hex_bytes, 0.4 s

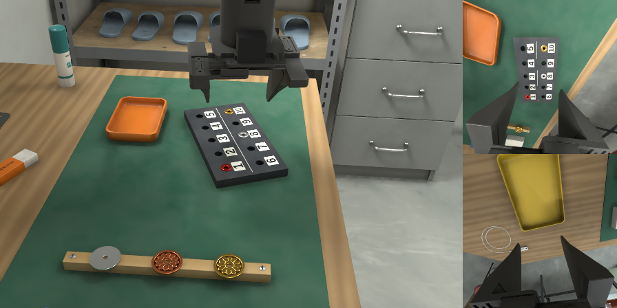R -43 245 -101, -3 100 5, 7 -5 100, 75. L 18 292 545, 0 100 1, 100 0 10, 75. Camera 370, 2 58 81, 100 -3 0

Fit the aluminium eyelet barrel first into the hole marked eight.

80080080080080080000080E79963A7F47FE802016
